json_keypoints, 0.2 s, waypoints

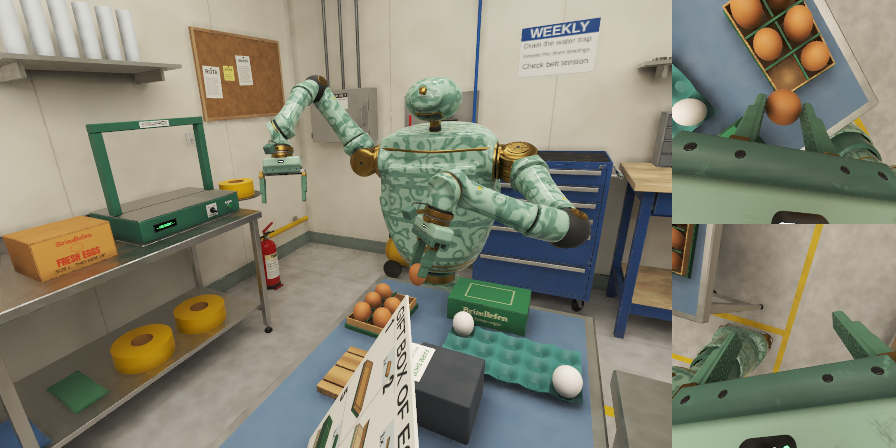R 436 -364 247, 30 15 -94, 43 -90 0, 110. L 491 61 111, 21 -27 -94, -78 -63 1, 41. Base. Camera 1289 284 501, -83 -46 -31, -47 88 -6
{"right": {"points": [399.8, -381.8, 359.8, 408.0, -305.5, 247.0, 463.7, -422.9, 246.4]}, "left": {"points": [465.8, 93.6, 223.7, 467.0, 42.0, 111.1, 514.8, 80.5, 110.7]}, "base": [0.0, 0.0, 0.000]}

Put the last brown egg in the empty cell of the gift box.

{"right": {"points": [399.8, -381.9, 359.8, 407.9, -305.6, 246.9, 463.6, -423.0, 246.4]}, "left": {"points": [473.9, 83.0, 219.2, 476.0, 32.2, 106.6, 521.9, 69.1, 106.2]}}
